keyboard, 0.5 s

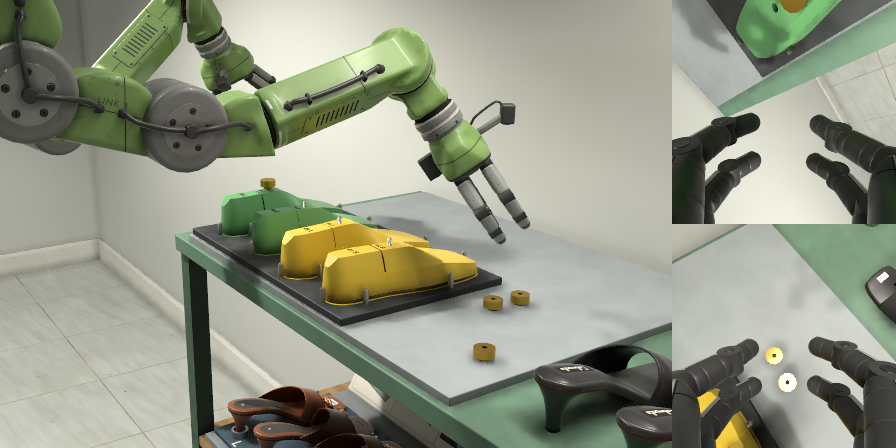R 227 335 1110, 57 82 -2, -2 0 -100, 40, tips 18 -28 147, 18 28 147, -18 28 147, -18 -28 146. L -145 274 1557, 40 85 35, -91 39 10, 39, tips 18 28 146, 18 -27 147, -18 -28 147, -18 28 146. Base. Camera 474, 0 29 96, 100 0 0

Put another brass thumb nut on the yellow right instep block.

R> a1 r1 s2 L> a1 r1 s2 B 0 -1 0.0
